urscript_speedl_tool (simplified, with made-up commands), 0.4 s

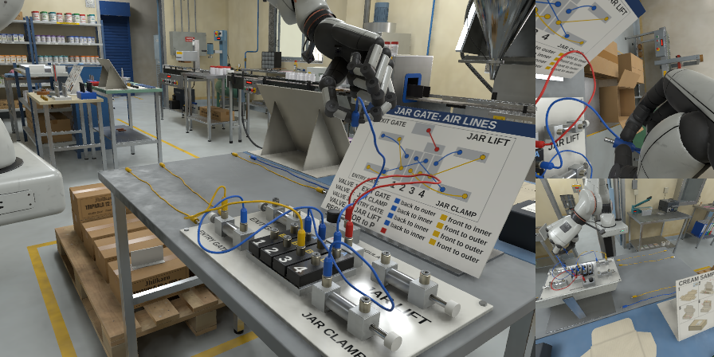R 157 118 738, -14 80 -59, 97 -1 -24, 0, tips 25 52 155, 26 78 157, 9 64 89, -14 61 79, -31 59 72. Base. Camera 390, 1 29 96, 100 -2 0

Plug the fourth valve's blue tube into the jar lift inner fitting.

speedl(in_tool([-0.013, 0.102, 0.166, 0.30, -0.55, 0.23]), a=5)
rq_move(255)
set_thumb([0.000, 0.000, 0.000])
set_index([0.000, 0.000, 0.000])
set_middle([0.000, 0.000, 0.000])
set_ring([0.000, 0.000, 0.000])
set_little([0.000, 0.000, 0.000])
set_base([0.000, 0.000, 0.000])
